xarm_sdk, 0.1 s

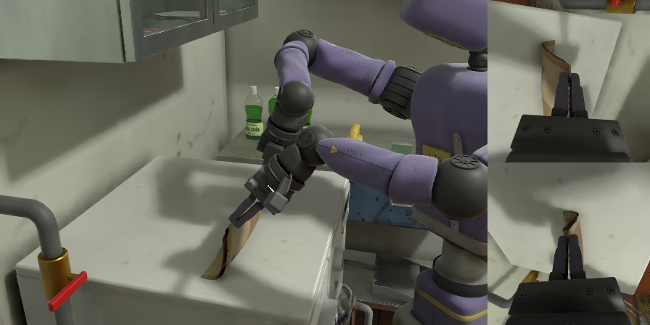R 349 -223 967, 15 -33 -93, -65 68 -35, 2. L 483 -86 965, 60 -35 -72, 49 -55 68, 2. Camera 813 580 1358, -42 -83 -37, -89 46 -2
right.set_servo_cartesian([349.1, -222.7, 966.7, -159.6, -6.4, -138.4])
right.set_gripper_position(30)
left.set_servo_cartesian([483.2, -85.9, 965.3, 136.6, -9.2, 50.6])
left.set_gripper_position(30)

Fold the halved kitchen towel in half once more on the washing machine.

right.set_servo_cartesian([327.5, -201.0, 935.5, -154.9, -7.0, -138.5])
right.set_gripper_position(0)
left.set_servo_cartesian([461.7, -64.6, 933.7, 138.2, -9.1, 50.3])
left.set_gripper_position(35)
